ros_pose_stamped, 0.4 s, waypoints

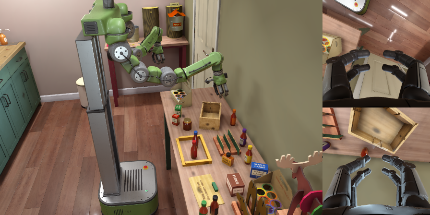R 680 -85 1031, 22 4 -97, -18 98 0, 26, tips 18 -21 147, 18 22 147, -18 21 146, -18 -21 146. L 312 494 1032, 0 0 -100, -43 90 0, 26, tips 19 21 131, 18 -21 130, -18 -22 130, -18 22 131. Base. Camera 221 -1589 1879, 4 85 -52, 100 -7 -4
right_pose: {position: {x: 0.6803, y: -0.0854, z: 1.0311}, orientation: {x: -0.088, y: 0.990, z: 0.010, w: 0.112}}
right_gripper: {position: 0.0264}
right_thumb: {thumb_x: 0.0179, thumb_y: -0.0209, thumb_z: 0.1467}
right_index: {index_x: 0.0184, index_y: 0.0215, index_z: 0.1466}
right_middle: {middle_x: -0.0184, middle_y: 0.0214, middle_z: 0.1464}
right_ring: {ring_x: -0.0184, ring_y: -0.0214, ring_z: 0.1461}
left_pose: {position: {x: 0.3118, y: 0.4944, z: 1.0320}, orientation: {x: 0.218, y: -0.976, z: -0.001, w: 0.001}}
left_gripper: {position: 0.0263}
left_thumb: {thumb_x: 0.0185, thumb_y: 0.0213, thumb_z: 0.1307}
left_index: {index_x: 0.0184, index_y: -0.0210, index_z: 0.1304}
left_middle: {middle_x: -0.0184, middle_y: -0.0216, middle_z: 0.1302}
left_ring: {ring_x: -0.0184, ring_y: 0.0216, ring_z: 0.1306}
base: {forward: 0.0000, left: 0.0000, turn_left: 0.000}

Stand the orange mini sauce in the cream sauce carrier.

right_pose: {position: {x: 0.6803, y: -0.0864, z: 1.0313}, orientation: {x: -0.088, y: 0.990, z: 0.010, w: 0.112}}
right_gripper: {position: 0.0266}
right_index: {index_x: 0.0184, index_y: 0.0210, index_z: 0.1466}
right_middle: {middle_x: -0.0184, middle_y: 0.0213, middle_z: 0.1466}
right_ring: {ring_x: -0.0184, ring_y: -0.0221, ring_z: 0.1466}
left_pose: {position: {x: 0.3117, y: 0.4934, z: 1.0325}, orientation: {x: 0.218, y: -0.976, z: -0.002, w: 0.001}}
left_gripper: {position: 0.0266}
left_thumb: {thumb_x: 0.0185, thumb_y: 0.0221, thumb_z: 0.1314}
left_index: {index_x: 0.0184, index_y: -0.0211, index_z: 0.1304}
left_middle: {middle_x: -0.0184, middle_y: -0.0217, middle_z: 0.1301}
left_ring: {ring_x: -0.0184, ring_y: 0.0217, ring_z: 0.1305}
base: {forward: 0.0168, left: -0.0575, turn_left: 0.039}
